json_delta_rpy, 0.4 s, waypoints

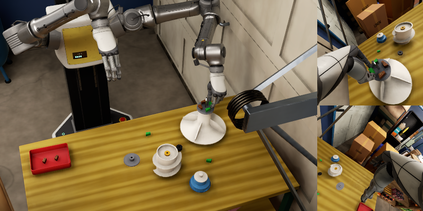R 615 12 527, 0 0 -100, 100 0 0, 104, tips 9 -10 133, 25 112 135, 7 113 135, -11 113 131. L 584 457 174, -8 -10 -99, -100 5 7, 8, tips 16 -33 134, 17 -66 135, 7 -48 68, -11 -46 60. Base. Camera 1824 -237 1544, -67 24 -70, 33 95 1

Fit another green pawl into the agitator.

{"right": {"position": {"x": -0.5, "y": -0.2, "z": 0.3}, "rotation": {"roll": 0.1, "pitch": 0.0, "yaw": 0.0}}, "left": {"position": {"x": 0.8, "y": 1.4, "z": -2.7}, "rotation": {"roll": 3.3, "pitch": -3.0, "yaw": 0.3}, "grip": 0.00, "thumb": {"thumb_x": -1.0, "thumb_y": -11.1, "thumb_z": -3.0}, "index": {"index_x": 1.8, "index_y": 11.5, "index_z": -3.7}, "middle": {"middle_x": 0.0, "middle_y": 0.2, "middle_z": -0.3}, "ring": {"ring_x": 0.0, "ring_y": 0.7, "ring_z": 0.1}}, "base": {"forward": 0.1, "left": 0.1, "turn_left": 0.0}}
